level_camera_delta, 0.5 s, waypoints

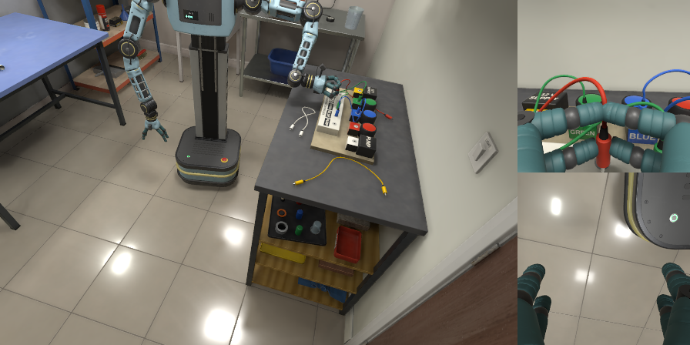R -522 1163 1369, 0 100 0, 100 0 -4, 112, tips 19 -66 131, 19 66 131, -19 66 131, -19 -66 131. L 443 641 1188, 98 2 -20, -20 0 -98, 0, tips 19 4 107, 19 -6 106, -19 -11 106, -19 11 108. Base. Camera 1612, 7 72 69, 100 -9 0

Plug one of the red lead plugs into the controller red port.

R500500500t500500500i500500500m500500500r500500500 L517509496500500500501t500490491i500515486m500516486r500482484
